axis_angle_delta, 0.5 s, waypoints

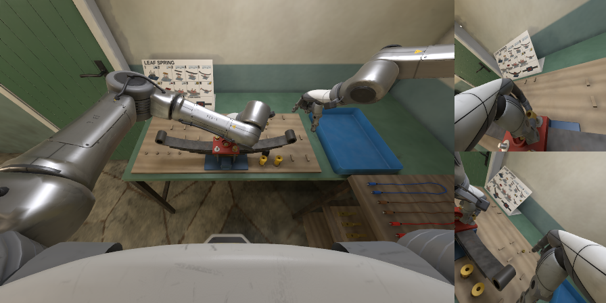R 570 -297 277, 0 0 -100, 94 34 0, 69, tips 9 -7 133, 16 109 135, 7 47 81, -11 43 71. L 584 -36 173, 3 2 -100, -82 -58 -4, 6, tips 17 -35 122, 19 -64 123, 7 -49 68, -11 -46 60. Base. Head 0 55. Camera 128 -3 690, 57 0 -82, 0 -100 0

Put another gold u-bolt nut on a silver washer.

right position: 0.0 0.0 0.0; gripper: 6.9; thumb: 0.0 0.0 0.0; middle: 0.0 0.0 0.0; ring: 0.0 0.0 0.0
left position: 0.1 0.2 -1.2; gripper: 0.0; thumb: 0.1 -0.9 -0.3; index: 0.2 0.9 -0.4; middle: 0.0 0.0 0.0; ring: 0.0 0.1 0.1
base: 0.0 0.0 0.0
